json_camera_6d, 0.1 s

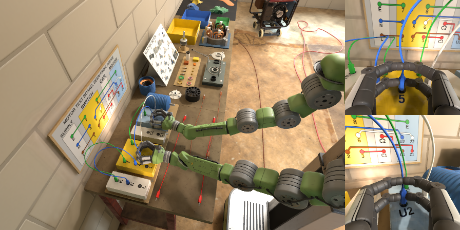R -124 2 1232, -88 -37 31, 48 -67 56, 0, tips 18 -5 131, 18 6 131, -18 12 131, -18 -11 129. L -185 182 1077, -97 -18 16, 24 -75 62, 0, tips 19 6 129, 18 -4 129, -18 -12 129, -18 11 129. Base. Camera 1042, -1 -65 -76
{"right": {"position": [-0.124, 0.002, 1.232], "rotation": [-0.003, -0.644, -0.765, 0.483, -0.671, 0.563], "gripper": 0.000, "thumb": [0.018, -0.005, 0.131], "index": [0.018, 0.006, 0.131], "middle": [-0.018, 0.012, 0.131], "ring": [-0.018, -0.011, 0.129]}, "left": {"position": [-0.185, 0.182, 1.077], "rotation": [-0.008, -0.638, -0.770, 0.241, -0.749, 0.618], "gripper": 0.000, "thumb": [0.019, 0.006, 0.129], "index": [0.018, -0.004, 0.129], "middle": [-0.018, -0.012, 0.129], "ring": [-0.018, 0.011, 0.129]}, "base": [0.000, 0.000, 0.000]}

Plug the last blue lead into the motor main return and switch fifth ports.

{"right": {"position": [-0.121, 0.012, 1.244], "rotation": [-0.011, -0.645, -0.764, 0.483, -0.673, 0.561], "gripper": 0.000, "thumb": [0.018, 0.018, 0.108], "index": [0.018, -0.029, 0.095], "middle": [-0.018, -0.023, 0.098], "ring": [-0.018, 0.023, 0.099]}, "left": {"position": [-0.182, 0.194, 1.088], "rotation": [-0.015, -0.641, -0.768, 0.241, -0.747, 0.619], "gripper": 0.000, "thumb": [0.018, -0.016, 0.110], "index": [0.018, 0.028, 0.098], "middle": [-0.018, 0.021, 0.100], "ring": [-0.018, -0.022, 0.100]}, "base": [0.000, 0.000, 0.000]}
